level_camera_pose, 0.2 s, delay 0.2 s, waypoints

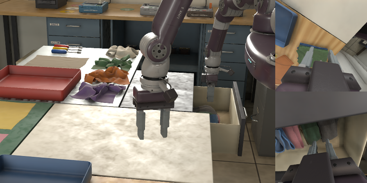R 353 726 1907, 0 100 -7, 11 7 99, 30. L 46 482 1010, 0 100 0, 97 0 23, 50. Base. Camera 1456, 1 34 94, 100 -2 0
R588682727500600493511507599030 L511620502500600500597500523050 B500500500

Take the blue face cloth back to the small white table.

R587678718500600494511506599036 L511621502500600500598500522050 B500501500
